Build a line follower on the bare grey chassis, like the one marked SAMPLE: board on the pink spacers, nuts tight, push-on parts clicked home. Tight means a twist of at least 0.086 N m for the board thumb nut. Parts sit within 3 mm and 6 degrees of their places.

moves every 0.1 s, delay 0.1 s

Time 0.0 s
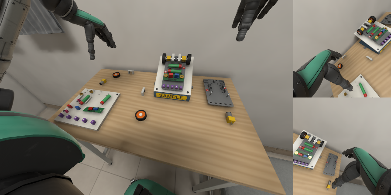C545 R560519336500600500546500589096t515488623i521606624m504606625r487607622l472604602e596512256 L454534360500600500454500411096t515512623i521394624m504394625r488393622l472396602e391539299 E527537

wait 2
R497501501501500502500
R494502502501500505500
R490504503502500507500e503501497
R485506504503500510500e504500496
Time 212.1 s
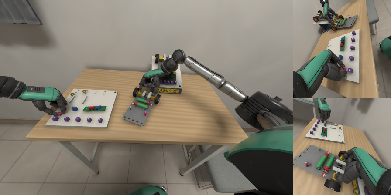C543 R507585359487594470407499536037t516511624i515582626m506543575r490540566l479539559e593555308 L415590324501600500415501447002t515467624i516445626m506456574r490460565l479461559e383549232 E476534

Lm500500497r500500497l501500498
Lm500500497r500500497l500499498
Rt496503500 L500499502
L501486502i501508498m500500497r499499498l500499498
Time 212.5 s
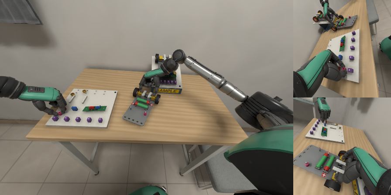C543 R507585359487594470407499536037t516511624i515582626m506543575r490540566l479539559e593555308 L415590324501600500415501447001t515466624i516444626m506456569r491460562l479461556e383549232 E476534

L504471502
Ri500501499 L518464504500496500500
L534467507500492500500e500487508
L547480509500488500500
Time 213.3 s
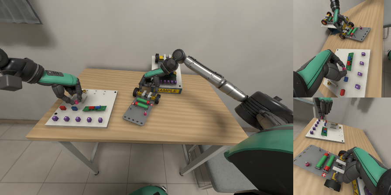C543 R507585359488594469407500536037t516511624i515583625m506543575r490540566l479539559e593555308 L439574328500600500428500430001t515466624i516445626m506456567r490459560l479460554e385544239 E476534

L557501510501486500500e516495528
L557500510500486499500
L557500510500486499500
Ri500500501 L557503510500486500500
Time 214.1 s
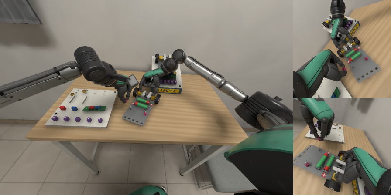C543 R507585359488594470407499536037t516511624i515583626m506543575r490540566l479539559e593555308 L484576334500600500458500409001t515466624i516445626m506456567r490459560l479460554e405543265 E476534

hold
hold
Rt496503500
Ri499500499 L500501501
L500504501499500499500
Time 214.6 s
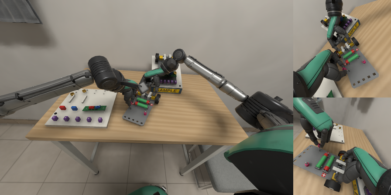C543 R507584359487594470407499536037t516511624i515582626m506543575r490540566l479539559e593555307 L488580335500600501463501407001t515466624i516445626m506456567r490459560l479460554e408543266 E476534

Ri500500499 L499506501499500498500
L499507501
L500506501500500499500
hold
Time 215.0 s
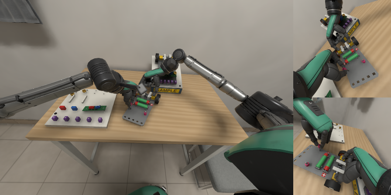C543 R508585359488594469407500536037t516511624i515582625m506543575r490540566l479539559e593555308 L488582335502600500463501407001t515466624i516445626m506456567r490459560l479460554e407545266 E476534

L500503501
Ri500500501
hold
L500501502
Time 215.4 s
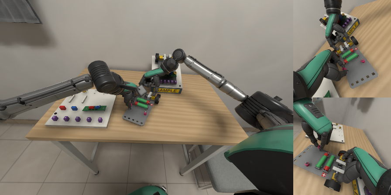C543 R507585358488594469407500536037t516511624i515583625m506543575r490540566l479539559e593555308 L488583335502600501463501407001t515466624i516445626m506456567r490459560l479460554e407545265 E476534

L500506502
L500512501
L499515500
L499514501t501495499i501506498r500499499
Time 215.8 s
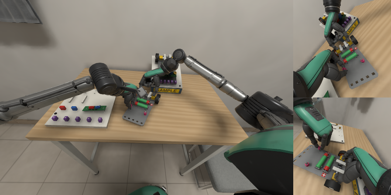C543 R507584359488594470407499536037t516511624i515582626m506543575r490540566l479539559e593555308 L488585335502600501463501407001t515466624i516445626m506456567r490459560l479460554e407547265 E476534

L500509501t500498500i500502500r500499500
Lt500501500i500499500r500501500
Lt500501500i500499500r500501500
Lt500502499i500498499
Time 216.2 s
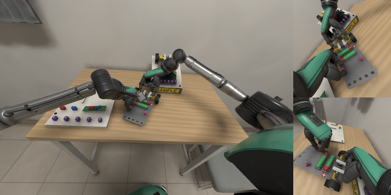C543 R507584359488594470407499536037t516511624i515582626m506543575r490540566l479539559e593555308 L488589335502600501463501407002t515467625i516443627m506456567r490459560l479460554e407548265 E476534

Lt500502500i499496500
Lt500506500i498488500m500500501r500500501l500500501
Rt496502500 Lt500506500i498485497m500500504r500500503l500501502
Ri500501499 Lt500504500i499490497m500500506r500500504l501502503
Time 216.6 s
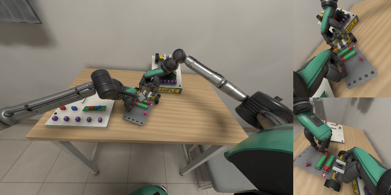C543 R507584359488594470407499536037t516511624i515582626m506543575r490540566l479539559e593555308 L488589335502600501463501407009t515472624i515439627m506456567r490460560l478460554e407548265 E476534

Lt500499500i500497499m500500505r500500504l501502503
L500498502
L499488502m500500502r500500502l500500502
Ri500500501 L497475501r500500502
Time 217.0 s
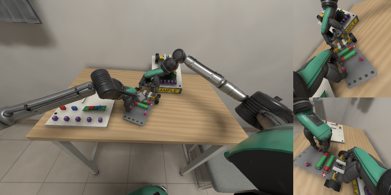C543 R508585359488594469407500536037t516511624i515583625m506543575r490540566l479539559e593555308 L488588335502600501463501407012t515472624i515434625m506457573r490460564l479462558e407548265 E476534

L486467498500498500500i500501500
Ri500499501 L473468495499496500500l500499501e482483489
L461479492499495500500e475487480
L453491490500494500500
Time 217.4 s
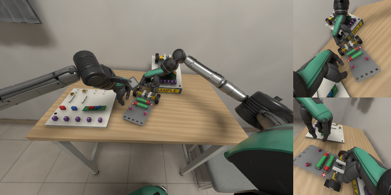C543 R507585359488594469407499536037t516511624i515583626m506543575r490540566l479539559e593555308 L482577333502600501466501406012t515472624i515434625m506457574r490460566l479461559e403543263 E476534

L449499488499493500500
Rt495503500 L449501488499492501500t500501500
L450501489499493501500
L450501489499493501500
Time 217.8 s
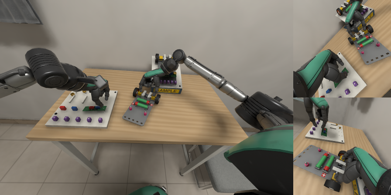C543 R507585359487594470407499536037t516511624i515582626m506543575r490540566l479539559e593555308 L460575328501600501477501403012t515472624i515434625m506457574r490460566l478461560e391542250 E476534

Ri500500499 L449500489499493500500e480494464
L449500489500493500500i500499500
L449500489500493501500
L450501488499493501500t500501500
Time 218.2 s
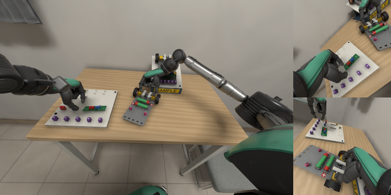C543 R507585359488594469407500536037t516511624i515582625m506543575r490540566l479539559e593555308 L438575323501600501486501401013t515473624i515434625m506457574r490460566l478461560e382541234 E476534

L450503489499493500500
L452506489499493500500
L463513492500495501500
Ri500499501 L477519495500497501500
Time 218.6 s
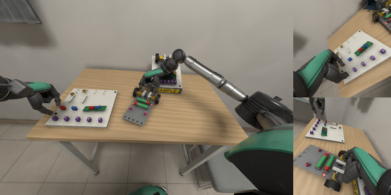C543 R507585359488594469407500536037t516511624i515583625m506543575r490540566l479539559e593555308 L420576318501600501495501400014t515474624i515433625m506457574r490460566l478461560e378540219 E476534

L490514499
L497506501499499500500
hold
hold
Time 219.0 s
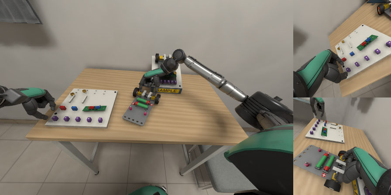C543 R507585359488594470407499536037t516511624i515582626m506543575r490540566l479539559e593555308 L414581316500600500499500400014t515474624i515433625m506457574r490460566l478461560e378541215 E476534

L501509502
L501518503501499500500
Ri500501500 L501521502e500502499
L500517501
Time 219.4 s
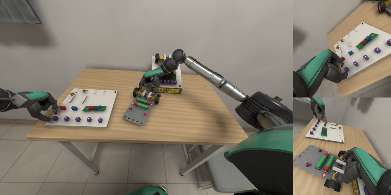C543 R507585359488594470407499536037t516511624i515582626m506543575r490540566l479539559e593555308 L414585317500600501499501400014t515474624i515433625m506457574r490460566l478461560e378542215 E476534

L500509501
L500504501
hold
Lt500497500i500503500
Lt500495500i500505500
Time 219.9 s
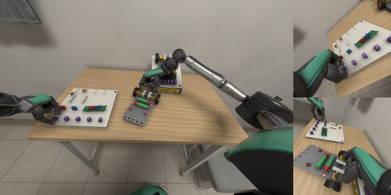C543 R507584358488594470407499536037t516511624i515582626m506543575r490540566l479539559e593555308 L414589317500600501499501400014t515474624i515433625m506457574r490460566l478461560e378542215 E476534

Ri500501499 Lt500495500i500505500
Lt500496500i500505500
Lt500496500i500505500
Lt500496500i501505500
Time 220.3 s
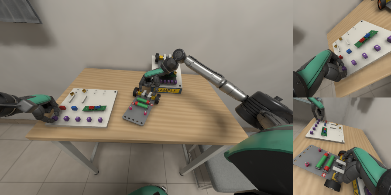C543 R507584358488594469407500536037t516511624i515583625m506543575r490540566l479539559e593555308 L414589317500600501499501400006t515469624i515438626m506457574r490460566l478461560e378542215 E476534

Ri500500501 Lt500496500i501506500
Lt500495499i501506498
Ri500499501 Lt501486495i502515494m500500498r500500498l500500498
Lt502477490i504523489m500500497r500500497l501500497
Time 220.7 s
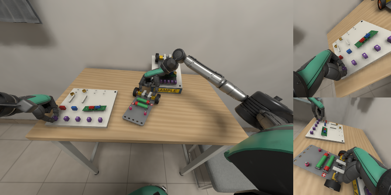C543 R507584358488594469407500536037t516511624i515583625m506543575r490540566l479539559e593555308 L414588317500600501499501400003t515467625i516441626m506457574r490460566l478461560e378542215 E476534

Lt503475490i505524489m500500497
Lt503475490i504525489m500500497r500500497l501499497
Lm500500497r500500497
Lm500500497l500500498
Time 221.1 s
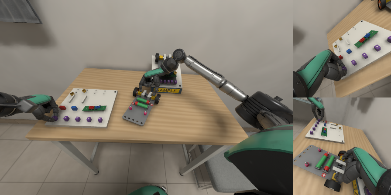C543 R507584358487594470407499536037t516511624i515582626m506543575r490540566l479539559e593555307 L414589317500600501499501400001t515465624i516443625m506456571r490460563l479460556e378542214 E476534

Ri500500499 Lt504476490i503525488m500500497r500500497l500500498
L500498501
L501486502m500500497r500499497l500499498
L504472502
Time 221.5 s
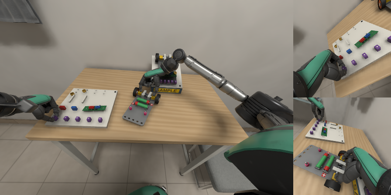C543 R507584358488594469407500536037t516511624i515582625m506543575r490540566l479539559e593555308 L414588317500600501499501400001t514465624i517442626m506456567r490460559l479460554e378542214 E476534

L518466503499502500500t505476490m500500497l500499498
L534469505499504500500m500499498r500499498
L547481507500505501500
L554493507500506500500
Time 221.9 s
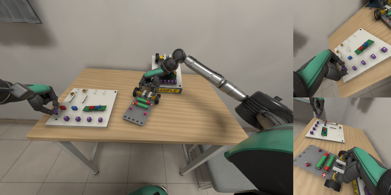C543 R508584359488594469407500536037t516511624i515583625m506543575r490540566l479539559e593555308 L421576318500600501497501400001t514465624i517443626m507456564r490459557l478459552e378539220 E476534

L556499507500506500500r499498499e511502536
Ri499499501 L556501507499506500500e513501538
L556501507500506500500e516502539
Ri500500501 L556501507500506500500e519503539
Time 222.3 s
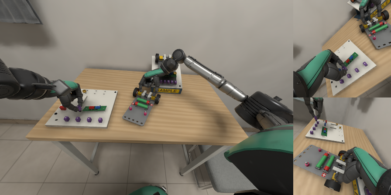C543 R507585359488594469407500536037t516511624i515582625m506543575r490540566l479539559e593555308 L444574320500600501488501401001t515465624i517443626m506455563r490457556l478459551e383540235 E476534

L556500507500506500500e523502539
L556501507500506500500e526502539
L554507506500506500500t506475490m500500499e528504536
Ri500500499 L549514507500506499500e527507530
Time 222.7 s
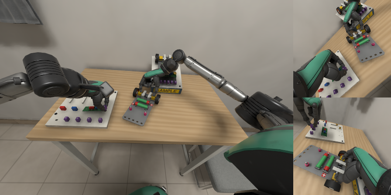C543 R507585359487594470407499536037t516511624i515582626m506543575r490540566l479539559e593555308 L465574322500600501481501402001t515465624i517443626m506455563r490457556l478459551e392542251 E476534

Ri500500499 L534522505500504499500
L518528503
L506520501
hold
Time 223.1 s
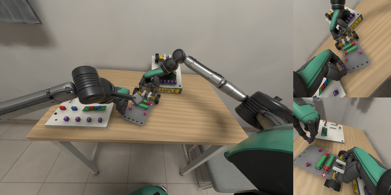C543 R507585358488594469407500536036t516512624i515582625m506543575r490540566l479539559e593555308 L482581323500600501474501403001t517465624i517443626m507455562r490457556l478459551e401545260 E476534

Ri500501500 L500501501
hold
L500501501500501500500
L499501502500503500500
L499502502500504500500
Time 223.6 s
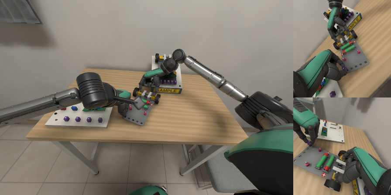C543 R507585359488594469407500536037t516512624i515582625m506543575r490540566l479539559e593555308 L483584323500600501474501404001t517465624i517443626m507455562r490457556l478459551e401546260 E476534

Ri500500501 L499502502500505500500
L499503502500506500500
L499502502500506500500
L499503502500506500500t502475490
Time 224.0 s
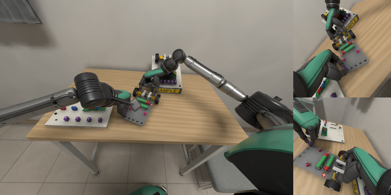C543 R507585359488594469407500536037t516511624i515582625m506543575r490540566l479539559e593555308 L483585324500600501468501405001t517465624i517443626m507455562r490457556l478459551e400547259 E476534

L500505502
L500508501
Rt495502499 L500506501
Ri500501499
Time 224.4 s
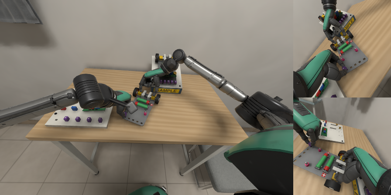C543 R507585359487594470407499536036t516511624i515582626m506543575r490540566l479539559e593555308 L483587324500600501462501408001t516465624i517443626m507455562r490457556l478459551e399548258 E476534

hold
hold
L500504501
L499508501
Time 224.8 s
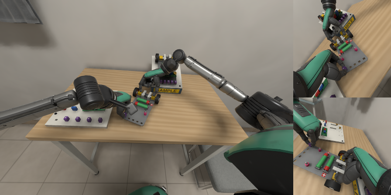C543 R507585359487594470407499536037t516511623i515583625m506543575r490540566l479539559e593555307 L483587324500600502462502408001t516465624i517443626m507455562r490457556l478459551e399548258 E476534

Rt495503501 L499510501
L499511501500499500500
Rt495503501i500500501 L499511501500499500500
hold
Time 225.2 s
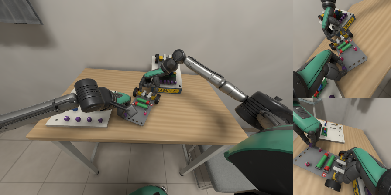C543 R507585359488594470407500536036t515512624i515583625m506543575r490540566l479539559e593555308 L483589324501600503462503407001t516465624i517443625m507455562r490457556l478459551e399549258 E476534

hold
Rt496502500
hold
L499511501
Ri500499499 L499512501
Rt497501500
L499511501
L499508502
L499504502
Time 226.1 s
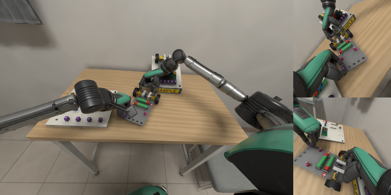C543 R507585359488595470407500536036t515512624i515582625m506543575r490540566l479539559e593555308 L483589324501600504463504407001t516465624i517443625m507455562r490457556l478459551e399549258 E476534

Rt497501500 L500501502
Ri500500501 L500498502e500495501
L500498502
Rt496501500
